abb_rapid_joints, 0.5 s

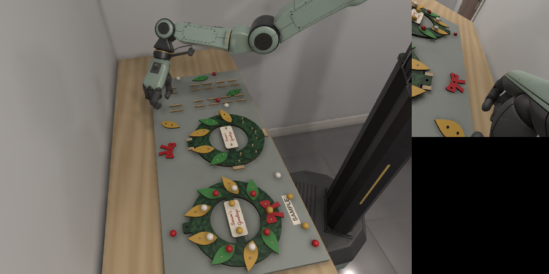R joints -4 45 49 37 -87 -80, 730 177 979, 0 2 -100, 10 99 2, 24, tips 22 26 129, 22 86 130, 8 52 90, -14 48 80. Torso joints 762. Base. Camera 310 901 1636, 23 -65 -72, -95 -30 -3
MoveAbsJ [-4.2,45.2,49.2,37.5,-87.4,-79.5], vmax, fine, tool0;
g_MoveTo 24.2;
Set_thumb [21.7,25.9,128.6];
Set_index [22.3,86.0,130.3];
Set_middle [8.1,52.4,89.6];
Set_ring [-13.7,48.5,79.7];
Set_torso [761.5];
Set_base [0.0,0.0,0.0];

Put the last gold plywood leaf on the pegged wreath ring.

MoveAbsJ [-4.2,45.1,49.9,37.5,-87.8,-79.2], vmax, fine, tool0;
g_MoveTo 24.4;
Set_thumb [21.7,25.8,128.6];
Set_index [22.2,85.9,130.4];
Set_middle [8.1,52.6,90.1];
Set_ring [-13.7,48.5,79.8];
Set_torso [714.6];
Set_base [-0.1,0.0,0.0];
